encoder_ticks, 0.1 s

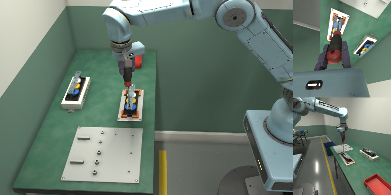R joints -1 40 -12 67 -17 88 22, 668 -53 223, -1 1 -100, 85 53 0, 31. Torso joints 439. Base. Camera 555 698 741, 3 -76 -65, -100 -4 0
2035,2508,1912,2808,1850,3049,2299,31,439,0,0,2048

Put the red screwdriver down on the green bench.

2024,2516,1885,2803,1867,3056,2391,2,438,0,0,2048
